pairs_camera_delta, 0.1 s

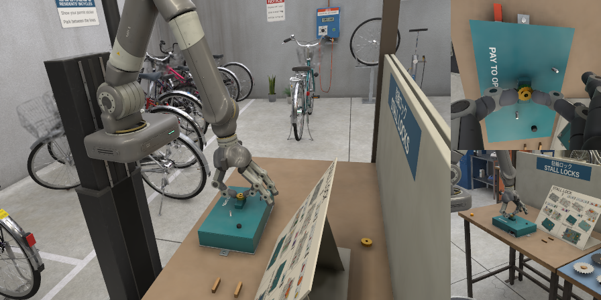R 47 143 1006, 22 92 33, 91 -8 -40, 19, tips 0 -23 157, 30 100 174, 0 19 160, -30 100 174. Base. Camera 599, -10 -92 -38

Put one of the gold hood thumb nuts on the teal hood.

position x=+0 y=+2 z=+1 grip=-15 thumb thumb_x=+0 thumb_y=+3 thumb_z=-1 index index_x=+0 index_y=+0 index_z=+0 middle middle_x=+0 middle_y=-4 middle_z=-2 ring ring_x=+0 ring_y=+0 ring_z=+0 | base forward=+0 left=+0 turn_left=+0.0
